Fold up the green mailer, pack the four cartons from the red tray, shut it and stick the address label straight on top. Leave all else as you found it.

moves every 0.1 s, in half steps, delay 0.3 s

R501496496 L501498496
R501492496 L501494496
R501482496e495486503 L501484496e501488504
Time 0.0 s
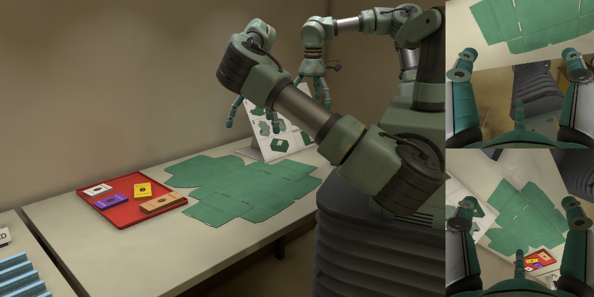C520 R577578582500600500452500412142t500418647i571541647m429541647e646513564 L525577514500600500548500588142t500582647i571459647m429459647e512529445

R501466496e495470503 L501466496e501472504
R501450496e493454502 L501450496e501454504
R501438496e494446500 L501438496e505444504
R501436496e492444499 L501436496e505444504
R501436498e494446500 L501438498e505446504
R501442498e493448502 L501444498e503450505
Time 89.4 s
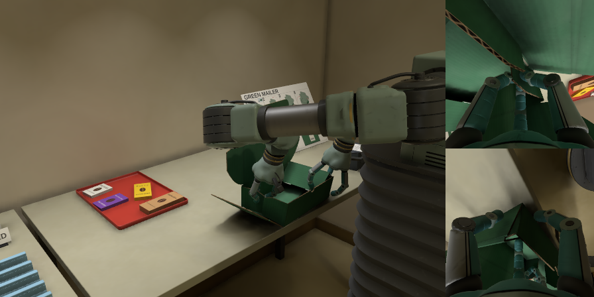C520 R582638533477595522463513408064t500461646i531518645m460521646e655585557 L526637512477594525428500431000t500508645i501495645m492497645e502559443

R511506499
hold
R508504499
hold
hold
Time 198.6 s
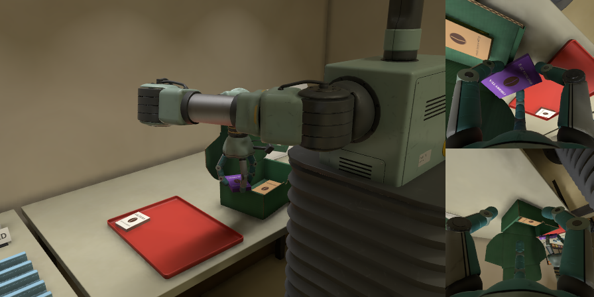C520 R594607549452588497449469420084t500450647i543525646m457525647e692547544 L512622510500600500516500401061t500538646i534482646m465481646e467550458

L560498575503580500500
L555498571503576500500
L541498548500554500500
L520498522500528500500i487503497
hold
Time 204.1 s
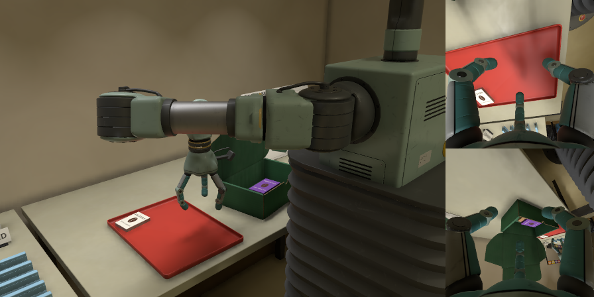C520 R594607549452588497449470420084t500450647i543525646m457525647e692548544 L485624484500600500584500445085t500551646i544475646m456475646e454548423

L389526534502412501500
L388524536502412501500
L388524536502412501500
L386524535500412503500
L395524531500418503500
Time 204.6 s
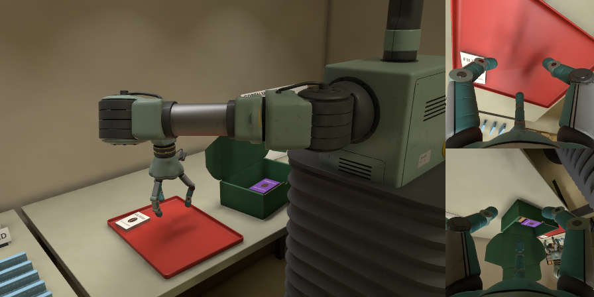C520 R594607549452588497449470420084t500450647i543525646m457525647e692548544 L458630493501600500599500515085t500551646i544475646m456475646e454550425

L427514522502442501500
L463506510502470501500
hold
hold
hold
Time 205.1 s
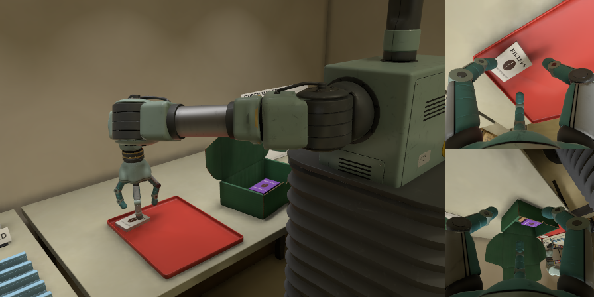C520 R594607549452588497449470420084t500450647i543525646m457525647e692548544 L435636500501600500572500570085t500551646i544475646m456475646e457554437

L499514502500496500500
L496530505500492500500
L498538506500492500500
L497532503500494500500
L500524500
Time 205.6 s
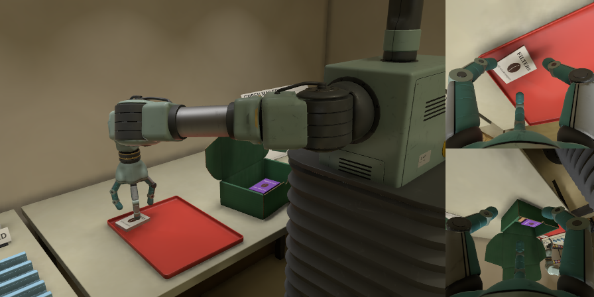C520 R594607549452588497449470420084t500450647i543525646m457525647e692547544 L434636501500600500569500573085t500551646i544475646m456475646e458555438

L500518497
L501516496
L503512497
L504510495
L505506494
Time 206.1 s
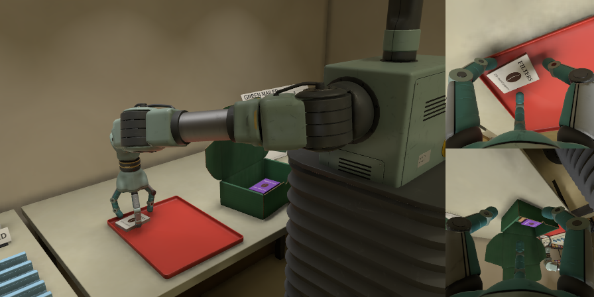C520 R594607549452588497449469420084t500450647i543525646m457525647e692547544 L433643502500600500565500576085t500551646i543475646m456475646e459560441

L506504492
L505504494500500500500i501500501
Lm498500501
Li499501501
hold
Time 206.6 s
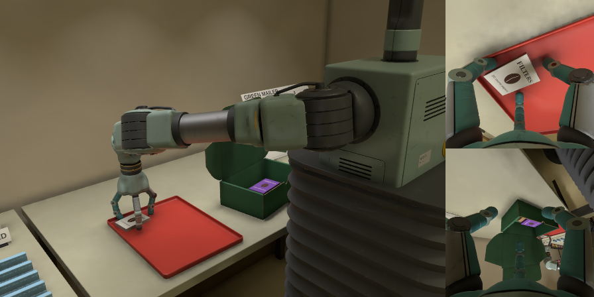C520 R594607549452588497449469420084t500450647i543525646m457525647e692548544 L434645501500600500565500576086t500551646i545474646m457475646e459561440

Lt500496500i496502500m503503501
Lt500488500i490506500m510507500
Lt500488500
Lt500488500i490506500m510506500
Lt500490500i489506500m510506500
Lt500495500i489506500m504502500
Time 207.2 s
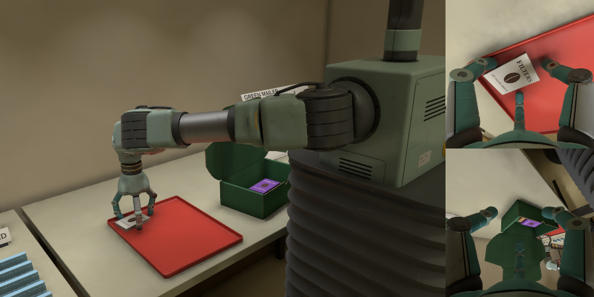C520 R594607549452588497449469420084t500450647i543525646m457525647e692548544 L434645501499600499565501576080t500546647i543476647m458476647e459560440

Lt500499499i497501499m504502499
Lt500495498i493504498m508505498
Lt500491497i489506496m513507496
Lt500492498i489506497
Lm512506497
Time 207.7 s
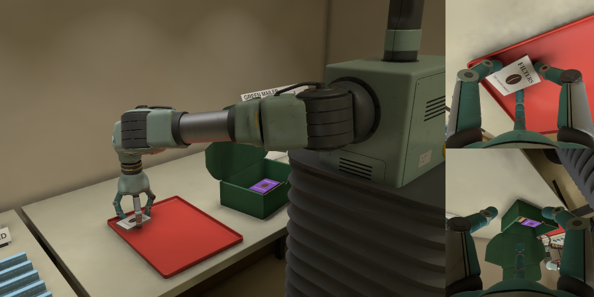C520 R594607549452588497449469420084t500450647i543525646m457525647e692548544 L434645501499600500565501576062t500536647i536479647m465480647e459560440

Lm511506498
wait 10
L501478496
L504452495
L512426495500508500500i489504498m512506497
L529418493500518500500
L553434487500540500500
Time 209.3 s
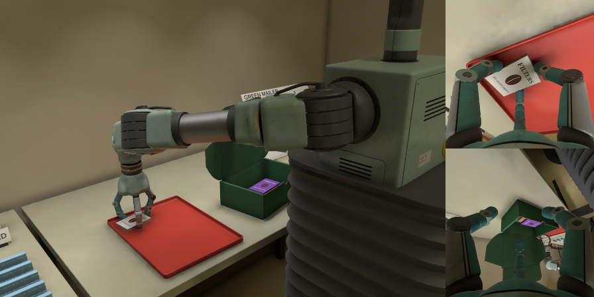C520 R594607549452588497449469420084t500450647i543525646m457525647e692548544 L434645501500600500565500576060t500535646i535480646m466481646e459560440

L575454483500560500500
L591472480501574498500
L598478481501578498500
L599482479498578499500
L599482479498578499500
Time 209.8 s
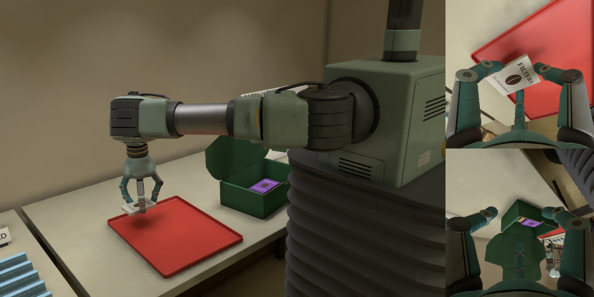C520 R594607549452588497449469420084t500450647i543525646m457525647e692547544 L440632500499600500576501566060t500535646i535479646m466481646e456551434

L599482479498578499500
L598482481500578500500
L598482481500578500500
L599482479500578500500
L601482481500576497500
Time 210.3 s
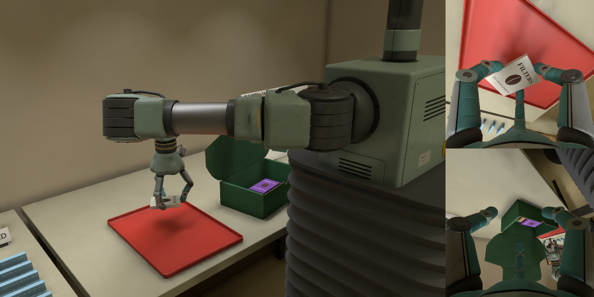C520 R594607549452588497449469420084t500450647i543525646m457525647e692548544 L460628496500600500599500513060t500535646i535479646m466481646e455549428

L601484481500576497500
L599484482498578499500
L597484488500578500500
L591486507500578500500
L585488530500578500500
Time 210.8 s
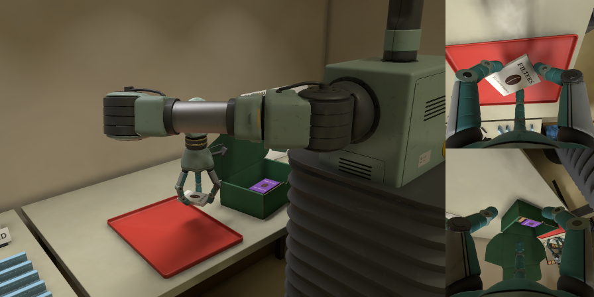C520 R594607549452588497449469420084t500450647i543525646m457525647e692548544 L484624492500600500588500452060t500535646i535479646m466481646e455548430

L575494556498578499500
L570496575498578499500
L566498585498576499500
L565498590501578498500
L565498587501578498500
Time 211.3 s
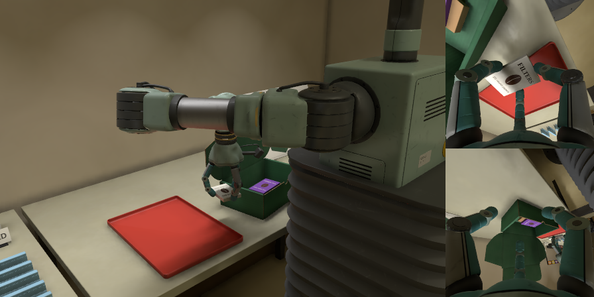C520 R594607549452588497449470420084t500450647i543525646m457525647e692548544 L503622495500600500546500411060t500535646i535479646m466481646e459549443

L567498588503578500500
L567496588503578500500
L565496590503578500500e572534579
L564498589500578500500e579536577
L561498583500574500500m513505497
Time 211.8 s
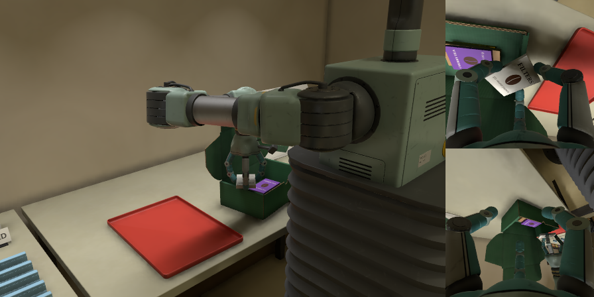C520 R594608549452588497449469420084t500450647i543525646m457525647e692548544 L516622513500600499495499400060t500535646i535479646m466481646e470552463

L544498556500552500500
L524496528
L506496505503508500500
hold
hold
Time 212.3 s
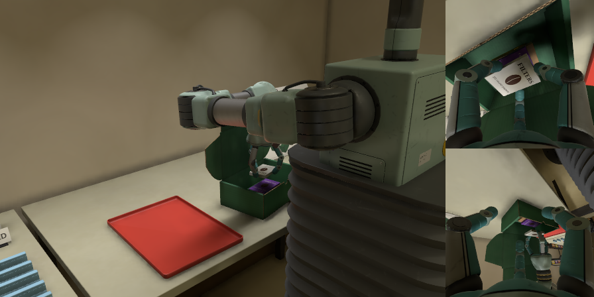C520 R594608549452588497449469420084t500450647i543525646m457525647e692547544 L531622533500600499439499420060t500535646i535479646m467481646e486558479

L498516496
L500534497
L498552496
L500556497
L498550496
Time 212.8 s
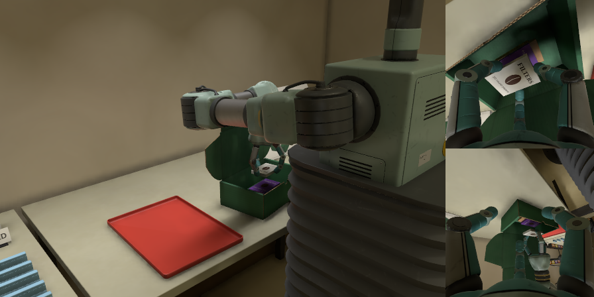C520 R594607549452588497449470420084t500450647i543525646m457525647e692547544 L531622534500600500437500423060t500535646i536479646m467480646e487559480

L500538497
L500520497
hold
hold
Lt500495499i491503499m510505498
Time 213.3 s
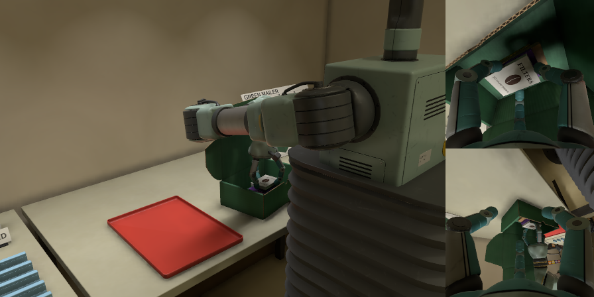C520 R594607549452588497449469420084t500450647i543525646m457525647e692547544 L531633534500600500437500423060t500535646i536479646m467480646e488567479

Lt500498500i497501500m503502500
Lt500501500i501500500m499500500
Lt500502500i502499500m498499500
Lt500504500i503498500m498498500
Lt500505500i503498500m497498500
Lt500517501i509495500m491495500
Lt500519501i506496500m492496500
Lt500512500i503498500
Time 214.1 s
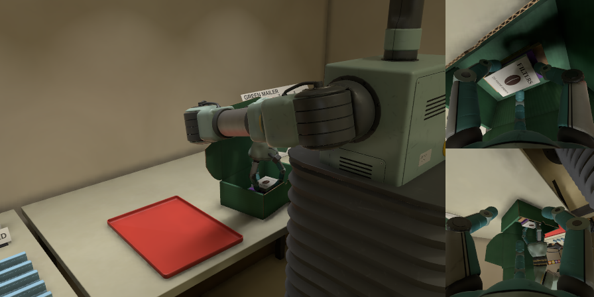C520 R594607549452588497449469420084t500450647i543525646m457525647e692547544 L531634534500600500437500423064t500536646i538478646m465480647e488568479

Lt500502500
Lt500497500m499499500
hold
hold
hold
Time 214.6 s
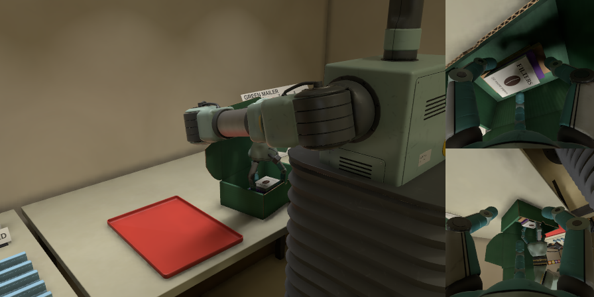C520 R594607549452588497449469420084t500450647i543525646m457525647e692547544 L531635534500600500437500423088t500554647i544474647m456475647e488568478

L498490496
L497460492
L492430485
L480424462502498501500
L465440433502494501500e444460458
L448466406502490504500
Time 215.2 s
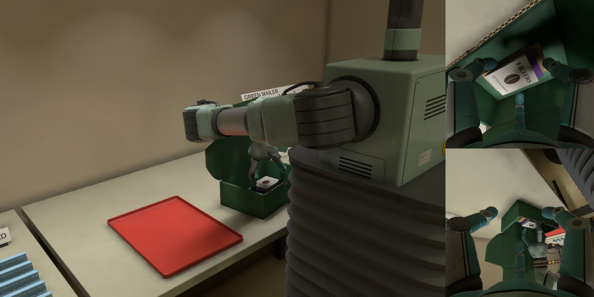C520 R594607549452588497449469420084t500450647i543525646m457525647e692547544 L531633534500600500437500423086t500551647i544474647m456475647e488567478

L439484390502488504500
L432494382502488504500
L432498379503488503500
L433500378503488503500e432496392
L435502379503488503500e438506384
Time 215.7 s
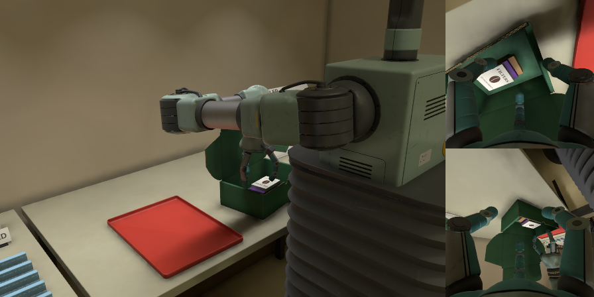C520 R594607549452588497449469420084t500450647i543525646m457525647e692547544 L522622518498600502441500419086t500551647i544474647m456475647e475558469

L436514380503486503500
L436524380503486503500
L438534382505484504500
L438538382506484502500
L440540383507484504500
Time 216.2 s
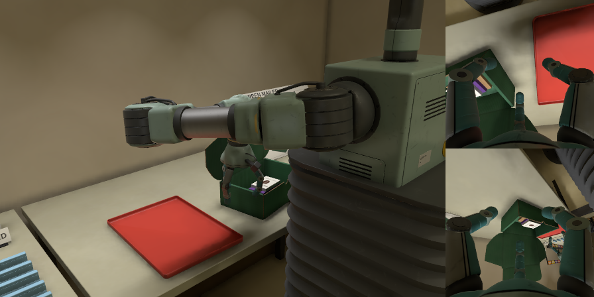C520 R594607549452588497449469420084t500450647i543525646m457525647e692548544 L507623493496600505449502414086t500551647i544474647m456475647e460557444

L440540383506486502500
L440540383506486502500
L441536390506486502500
L460524421
L480510459
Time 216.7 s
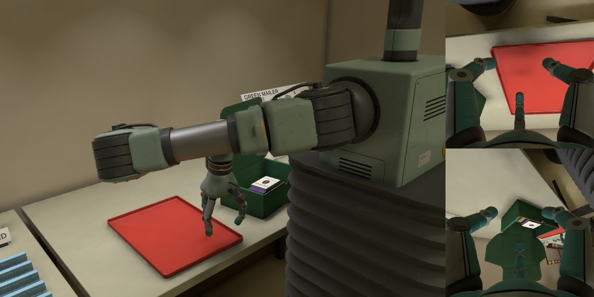C520 R594607549452588497449469420084t500450647i543525646m457525647e692547544 L494632468493599509459505409086t500551647i544474647m456475647e454563412

L493502489
hold
hold
L501510498500498500500
L503522497
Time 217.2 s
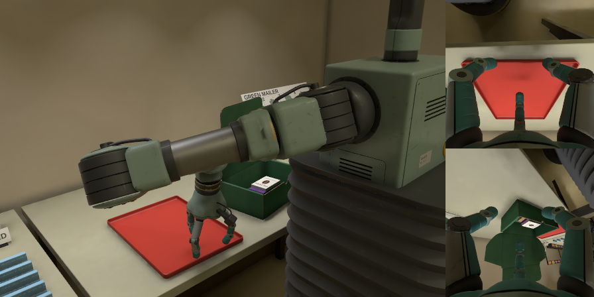C520 R594607549452588497449470420084t500450647i543525646m457525647e692548544 L487636455492599511464507407086t500551647i544474647m456475647e456564391

L503530497
L501532498502500501500
L499528502
L497526503
L491516511
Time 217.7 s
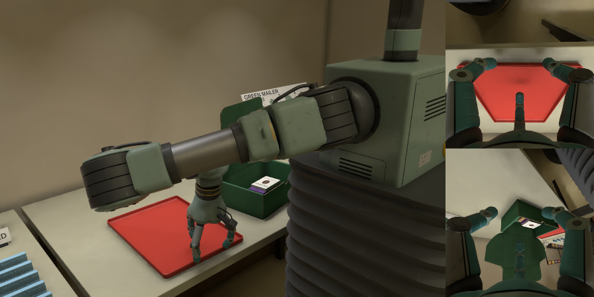C520 R594607549452588497449470420084t500450647i543525646m457525647e692548544 L487640455492599510465507407086t500551647i544474647m456475647e457566391

L484508518
L476500532502500501500
L468496541503500503500
L459496554505498504500
L451496564505498504500
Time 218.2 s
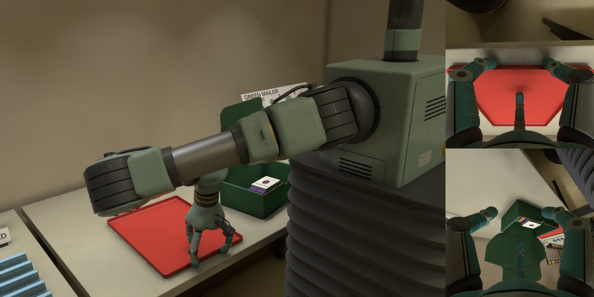C520 R594607549452588497449470420084t500450647i543525646m457525647e692548544 L485645458491599511464507407086t500551647i544474647m456475647e457568392

L444496575506498505500
L436496585506500505500
L429496592508500506500
L425496597508500506500
L426494600508498506500
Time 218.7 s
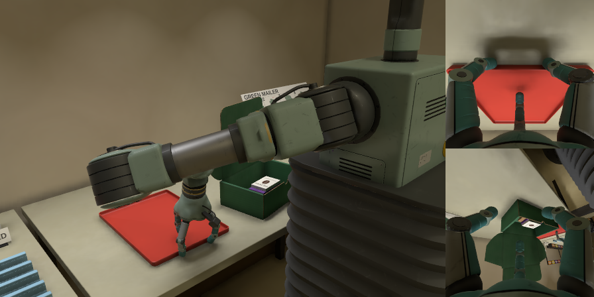C520 R594607549452588497449470420084t500450647i543525646m457525647e692548544 L475645471489598514465509407086t500551647i544475647m456475647e456569399

L426494600508498506500
L428496597508498506500
L429496592508498506500
L436496585508500506500
L441494576506500505500
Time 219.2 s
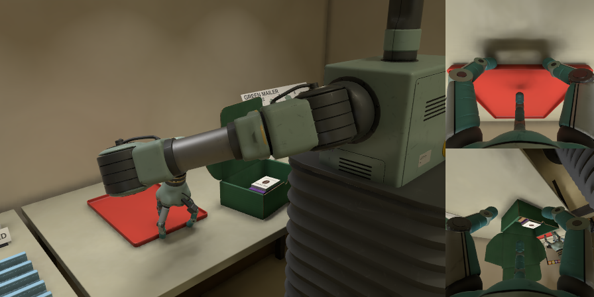C520 R594607549452588497449470420084t500450647i543525646m457525647e692548544 L459644493484597518465512407086t500551647i544475647m456475647e456570413

L451496564506500505500
L462496551
L472496536
L481496523503498503500
hold
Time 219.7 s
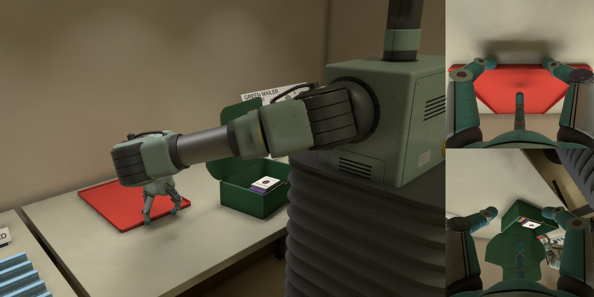C520 R594607549452588497449470420084t500450647i543525646m457525647e692547544 L446644510481596522465514407086t500551647i544474647m456475647e458572427

L499496502
L509488489
L518474479
L527446465
L533428458
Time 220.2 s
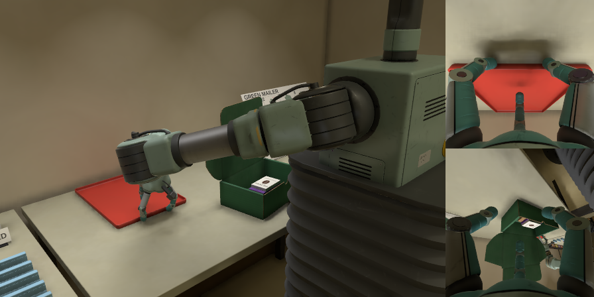C520 R594607549452588497449469420084t500450647i543525646m457525647e692547544 L443644514480595523466515407086t500551647i544474647m456475647e459572432

L527438465
hold
hold
hold
L500498500
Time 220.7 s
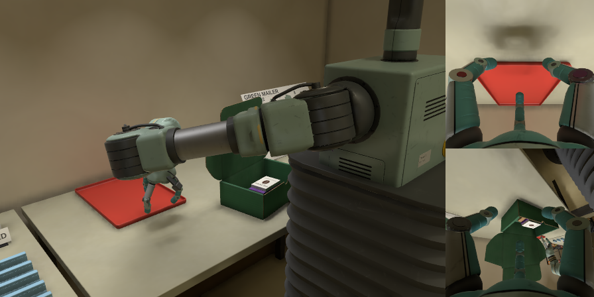C520 R594607549452588497449469420084t500450647i543525646m457525647e692547544 L448633508479595524466515407086t500551647i544474647m456475647e456567425

R498496499501498498500t500504500i496498500m503498500 L503494497500506500500t500496500i496502500m504502500
R486490501507488495500t500512500i490494500m510494500 L516476485495526503500t500488500i490506500m510506500
R471484507515476492500t500512500i490494500m510494500 L530456468488550505500t500488500i490506500m510506500
R460480510520466488500t500512500i490494500m510494500 L541442458484568507500t500488500i490506500m510506500
R454478514523462485500t500512500i490494500m511493500 L543440455484576507500t500488500i490506500m510506500
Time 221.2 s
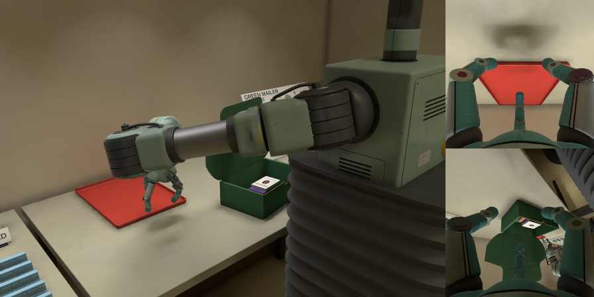C520 R594607549452588497449470420082t500451647i542525646m457525647e692548544 L449633508480595523465515407085t500550647i544475647m456475647e456566424

R454478514521460484500t500505500i496497500m505497500 L546440455485578508500t500489500i490506500m510506500
R454478514521460484500t500507498i491495498m509494497 L546438455486578507500t500496499i496503499m504503499
R456478512519460484500t500503500i497499500m504498500 L545438454486578507500t500489496i486508495m514508495
R456478512519460484500t500503500i496498500m503498500 L545438454486580507500t500498500i498501500m502501500
R456478512517460483500t500507498i491495497m509495497 L545438454489580507500t500492498i490505497m510505497
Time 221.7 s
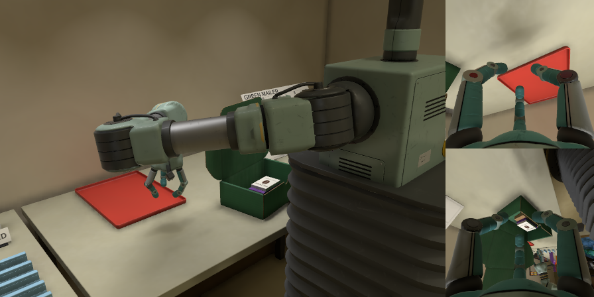C520 R586604552460592499467484407048t500469647i528516647m472516647e680556554 L456622500485596522427504432047t500530647i528484647m472484647e454560418

R457478513517460483500t500501500i499499500m501500500 L546438455489580507500t500504502i503498502m497498502
R456478515517460483500t500505499i495497498m506496498 L546438455490578505500t500503502
R456478512514460483500t500497502i504502502m496502502 L546438455492578506500
R456478512514458483500t500497501 L546438455493578505500t500501500
R458478512511460483500 L543442458493576505500
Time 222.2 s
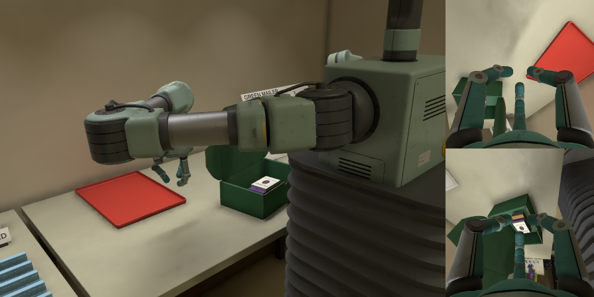C520 R576600556473596501498501400032t500476645i520512645m480512645e661560563 L467608490493598520401495490031t500524646i520488645m480488645e453553411

R472484508508472488500 L530458471495554503500
hold
R497496500 L507492495500508500500
hold
R501498498
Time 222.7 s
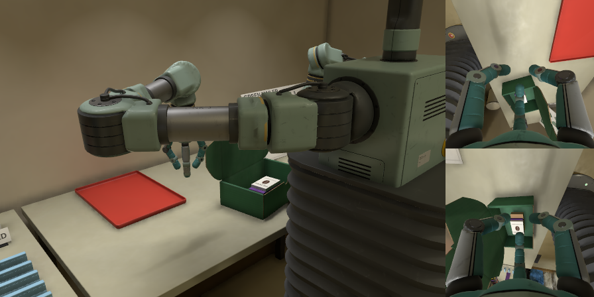C520 R568596559483599504526508404038t500473646i523513647m477513647e645557569 L476597482499599517409492541037t500527646i523487646m477487646e453547406

hold
hold
R501498498
R500500500
hold
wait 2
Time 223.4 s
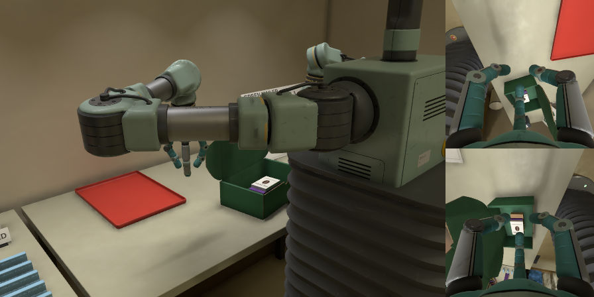C520 R568596559483599504526508404038t500473646i523514647m477513647e644557569 L476597482499598517410492542037t500527646i523487646m477487646e453546406

B500499500
B496493504
B490481511
B484468520
R516496500500500503500 B479456526
R516498503 B474448530
